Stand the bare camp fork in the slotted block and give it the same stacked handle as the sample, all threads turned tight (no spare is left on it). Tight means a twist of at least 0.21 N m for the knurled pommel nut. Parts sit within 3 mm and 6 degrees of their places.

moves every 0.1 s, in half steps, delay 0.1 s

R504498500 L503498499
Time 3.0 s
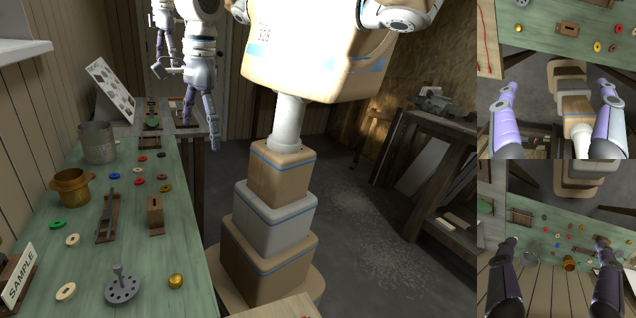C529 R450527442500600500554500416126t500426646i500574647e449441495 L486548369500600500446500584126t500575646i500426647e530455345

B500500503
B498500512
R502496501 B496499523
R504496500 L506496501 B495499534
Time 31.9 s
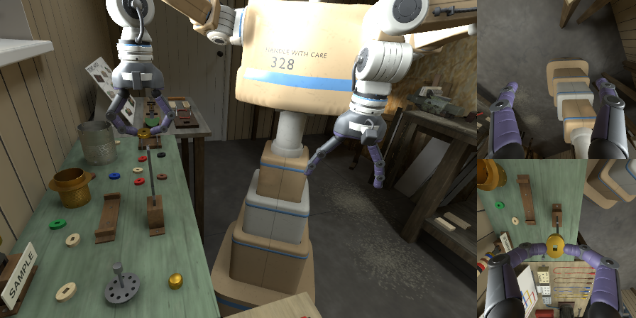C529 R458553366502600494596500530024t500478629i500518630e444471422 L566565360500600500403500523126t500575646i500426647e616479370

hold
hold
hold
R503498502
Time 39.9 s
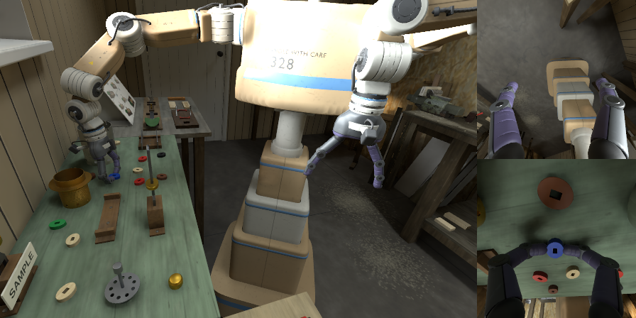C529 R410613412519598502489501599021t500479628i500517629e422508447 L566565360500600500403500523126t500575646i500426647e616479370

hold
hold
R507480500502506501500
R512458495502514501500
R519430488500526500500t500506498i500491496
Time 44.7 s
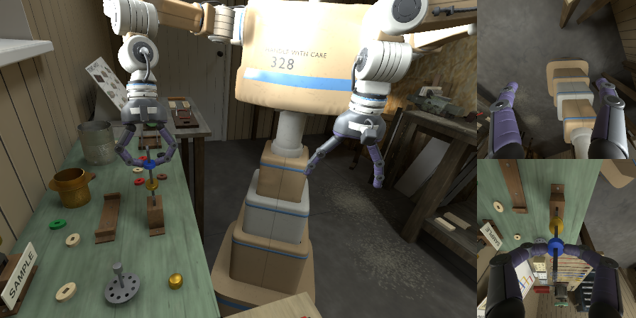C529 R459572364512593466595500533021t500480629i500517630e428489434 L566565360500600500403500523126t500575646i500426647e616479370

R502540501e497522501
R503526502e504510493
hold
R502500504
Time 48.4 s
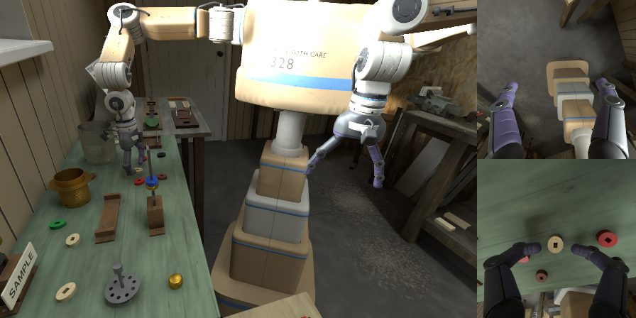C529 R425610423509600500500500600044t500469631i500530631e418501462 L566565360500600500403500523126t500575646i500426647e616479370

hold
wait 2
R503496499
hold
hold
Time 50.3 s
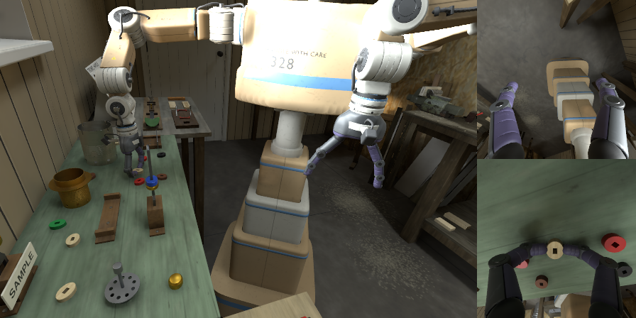C529 R425613422509600500500500600021t500479629i500516630e418504461 L566565360500600500403500523126t500575646i500426647e616479370

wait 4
R502498504
hold
hold
hold
R504482498500506500500
R508462491500514500500
R513434482500522500500
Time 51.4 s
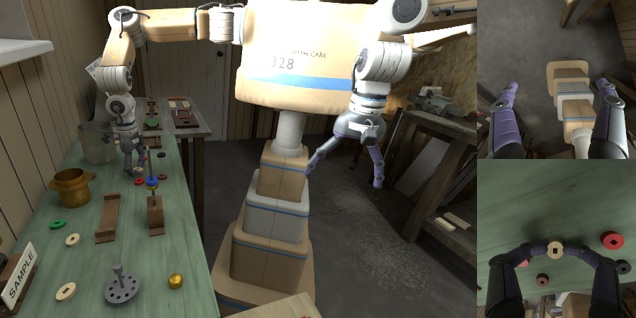C529 R425611422509600500503500600021t500479629i500517630e418504462 L566565360500600500403500523126t500575646i500426647e616479370

R518416476500528500500
R521410471500534500500
R526410462500536500500
R531418453502536501500
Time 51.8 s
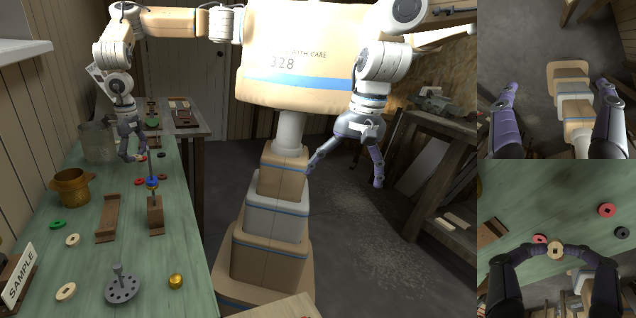C529 R429594416508600497525501597021t500479629i500517630e417499465 L566565360500600500403500522126t500575646i500426647e616479370

R535424444503538499500
R539434440501536498500
R542440434500536500500e517462434
R543444433500536500500e523454428
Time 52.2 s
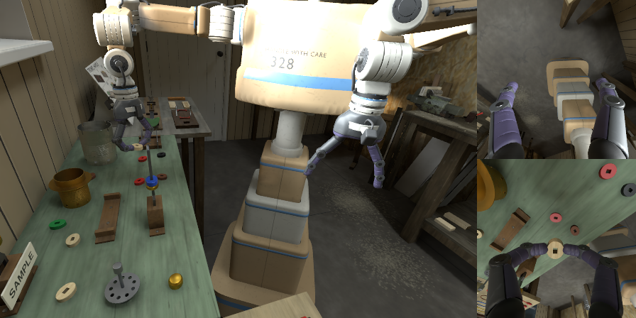C529 R436580404508600495550500587021t500479629i500517630e418494458 L566565360500600500403500523126t500575646i500426647e616479370

R544444431500538500500e527454428
R545448434501536498500e534458429
R543446433501536498500e540452431
R542446434500536500500
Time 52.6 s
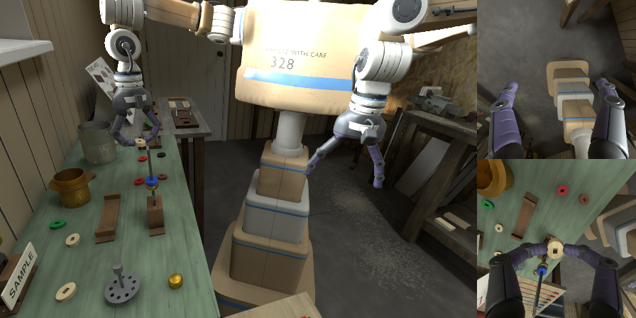C529 R445569389506600494571500570021t500479629i500517630e424485444 L566565360500600500403500523126t500575646i500426647e616479370

R543446433500536500500e546464436
R545446434500536500500e556458435
R542448434500536500500e557464441
R540458438499534502500e560470444
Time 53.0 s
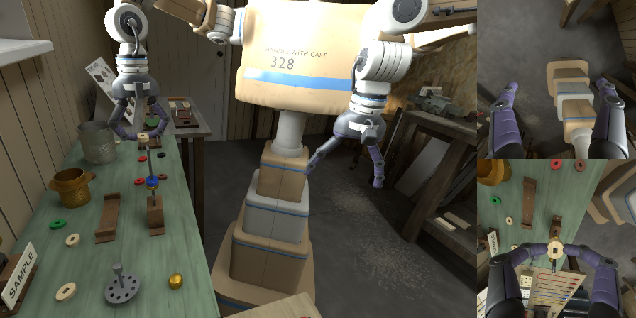C529 R453558375504600493587500549021t500479629i500517630e433476431 L566565360500600500403500523126t500575646i500426647e616479370

R535472446497530501500e555476453
R522492469497520501500e534494469
R510506490
R502508501500502500500
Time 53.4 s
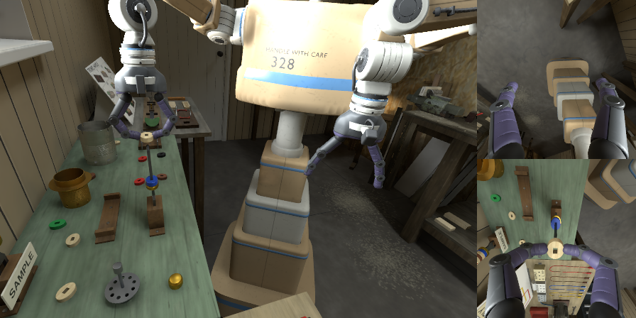C529 R459554365502600492595500532021t500479629i500517630e443471422 L566565360500600500403500523126t500575646i500426647e616479370

hold
R502498504
hold
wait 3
R503502502
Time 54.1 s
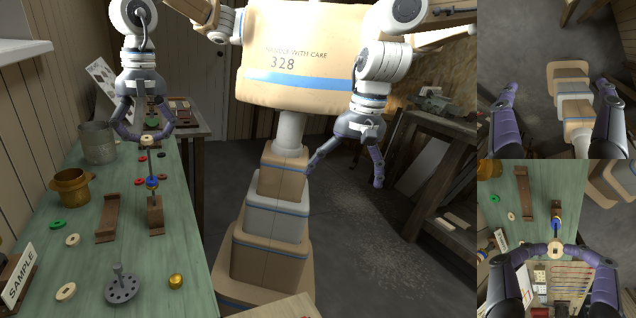C529 R459555365503600492595500532021t500479629i500517630e443472422 L566565360500600500403500523126t500575646i500426647e616479370

R503508502
R503514502
R503514502
hold
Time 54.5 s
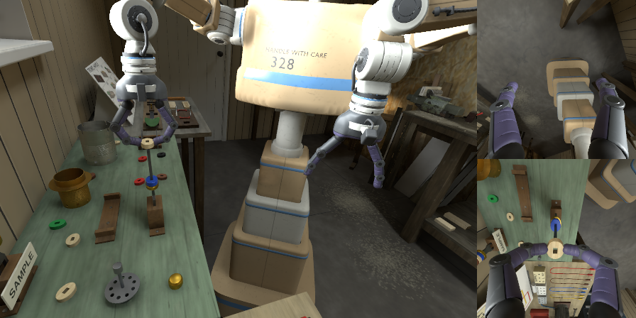C529 R459558365503600492595500532021t500479629i500517630e443473421 L566565360500600500403500523126t500575646i500426647e616479370

R502500504
hold
hold
R502506501
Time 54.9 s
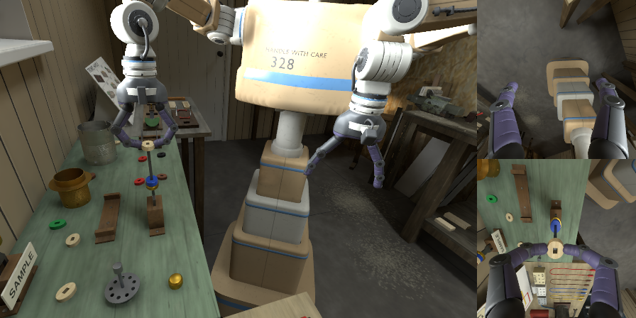C529 R459559365503600492595500532021t500479629i500517630e443474421 L566565360500600500403500523126t500575646i500426647e616479370

R502518501497500498500
R501530503486500497500
R501540503474500492500
R502542504468500488500
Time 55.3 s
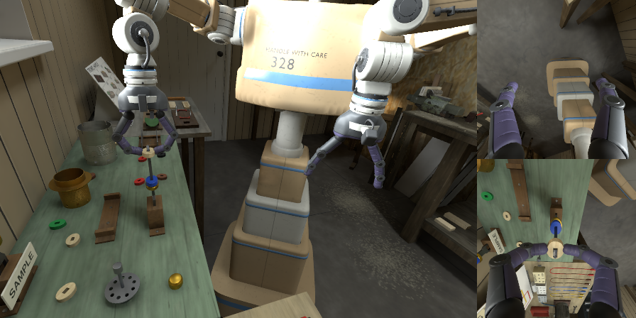C529 R459564365505599485595500532021t500479629i500517630e440476423 L566565360500600500403500523126t500575646i500426647e616479370

R501544505468500488500
R502546504471500490500
R502546501476500493500
R502538501
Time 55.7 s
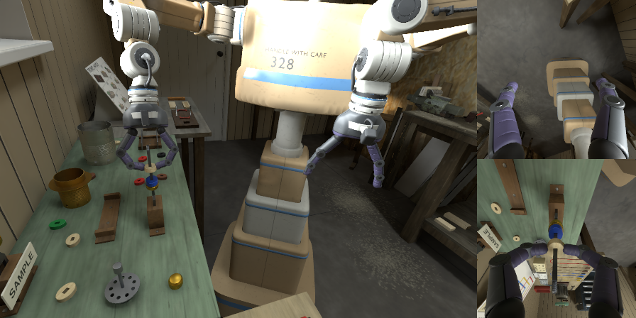C529 R459574364512593465595500532021t500479629i500517630e429486433 L566565360500600500403500523126t500575646i500426647e616479370

R502526504
R503512502
hold
hold
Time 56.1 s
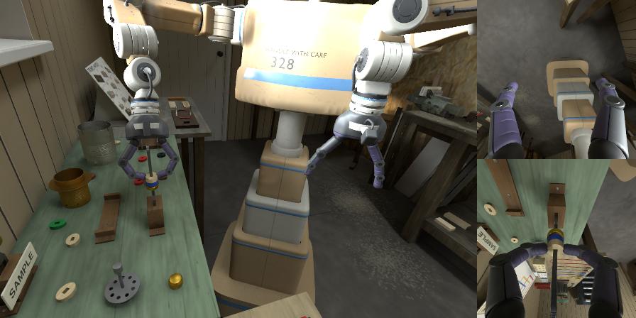C529 R459579364513592462595500532021t500479629i500517630e427491435 L566565360500600500403500523126t500575646i500426647e616479370

hold
Rt500502499i500495498
Rt500499500i500499500
R502498501502500501500t500498500i500502500
R502494501t500496500i500504500
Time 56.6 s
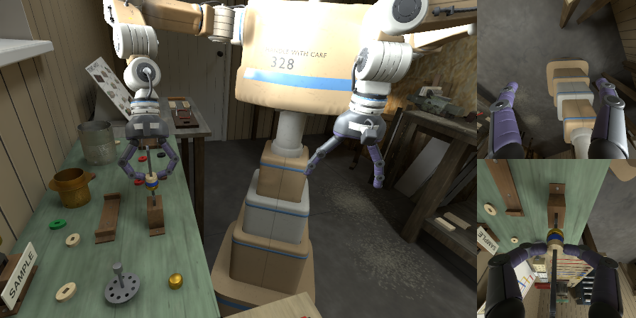C529 R459579364513592462595500532022t500478629i500517630e427491435 L566565360500600500403500523126t500575646i500426647e616479370

R503478502500494500500t500490500i500512500
R503456502498486499500i500512500
R502426501500478500500t500496500i500509500e498462511
R502408504502472501500t500500501i500503500e505448507
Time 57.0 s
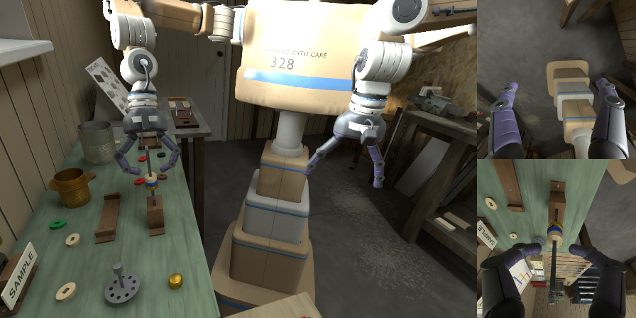C529 R459573364515592463592500538042t500469629i500528630e427489436 L566565360500600500403500523126t500575646i500426647e616479370

R503406506503468502500
R500420512503466502500
R497460526505466503500
R493498544505464503500
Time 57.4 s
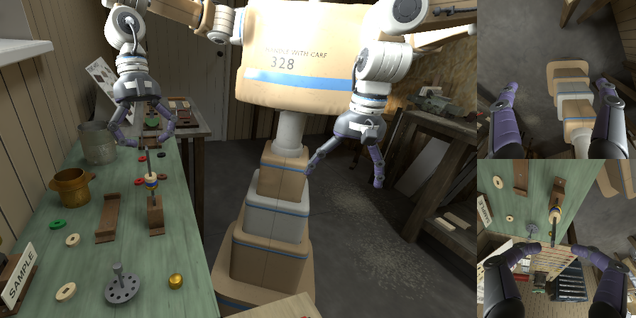C529 R459556366522592469581500558043t500470630i500529630e427479439 L566565360500600500403500522126t500575646i500426647e616479370

R490536559506462506500
R487560566506462506500
R486572573506462506500
R488570574506464506500
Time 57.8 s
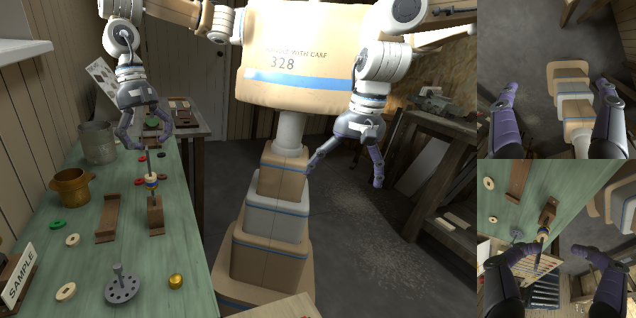C529 R456565378526594479562500578043t500470630i500529630e425481443 L566565360500600500403500523126t500575646i500426647e616479370

R487572575505462507500
R486570573502462508500e490540517
R485572574502462508500e487548523
R485572574502462508500
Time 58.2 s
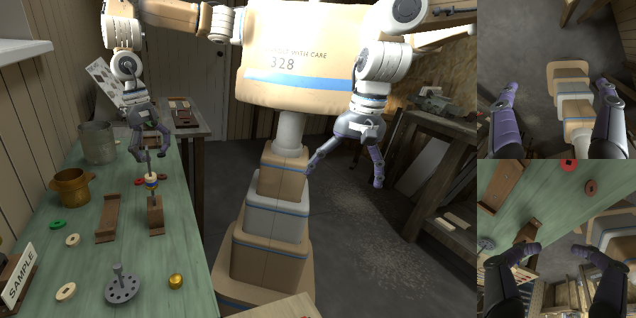C529 R453581394525596489538500592043t500470630i500529630e421488448 L566565360500600500403500523126t500575646i500426647e616479370

R486574573502462508500
R487576571502462508500e497536510
R489576563502466508500e499542506
R491574555500470507500e501542503
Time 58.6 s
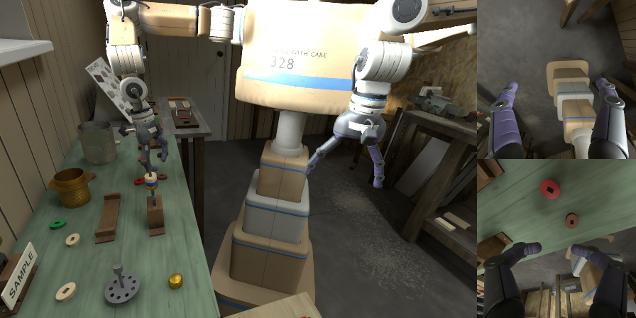C529 R449598409522598498511500599043t500470630i500529630e419496453 L566565360500600500403500523126t500575646i500426647e616479370

R495556536500480504500e502530501
R498534520498490503500
R499518509499496502500
hold
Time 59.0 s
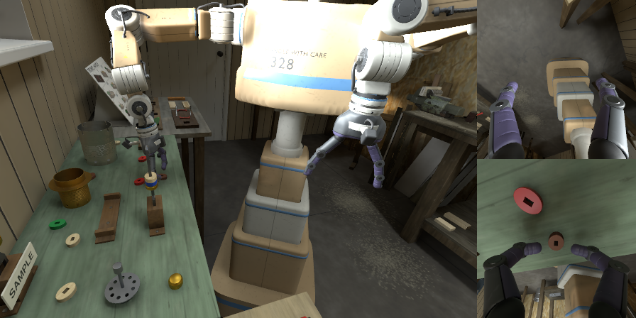C529 R448609416519598500498500600043t500470630i500529630e420503454 L566565360500600500403500523126t500575646i500426647e616479370

hold
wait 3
R503496499
hold
hold
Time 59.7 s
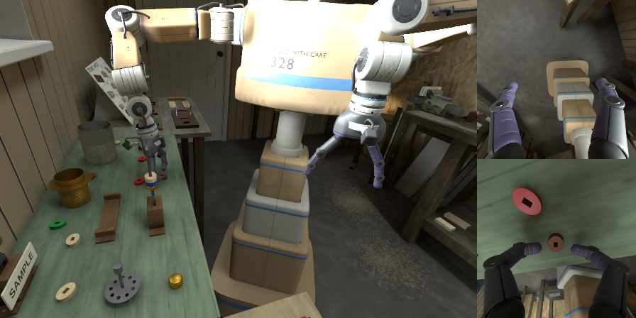C529 R448610415519598500498500600043t500470630i500529630e420504453 L566565360500600500403500523126t500575646i500426647e616479370

hold
R503504502t500514500i500488500
R503512502
R502514501i500488500
R502510501t500506500i500495500
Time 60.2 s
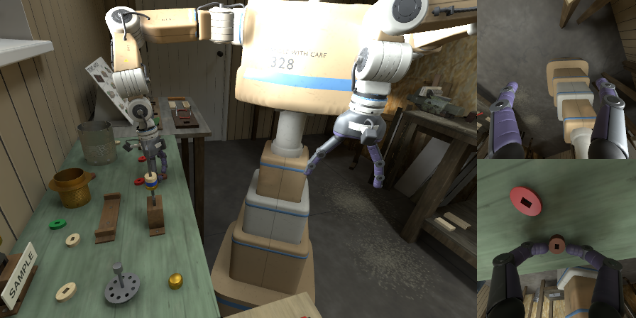C529 R448612415519598500498500600022t500482630i500520631e420504452 L566565360500600500403500523126t500575646i500426647e616479370

Rt500494499i500498499
Rt500496498i500494497
Rt500499497i500491495
Rt500503498i500493497
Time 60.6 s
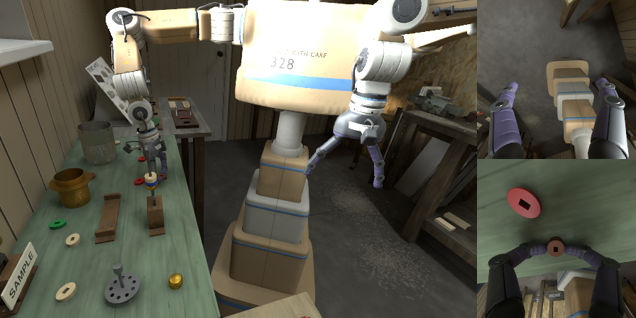C529 R448613415519598500498500600023t500478629i500518629e420505452 L566565360500600500403500523126t500575646i500426647e616479370

Rt500506498i500493498
Rt500506499
hold
Ri500492498
Rt500505498
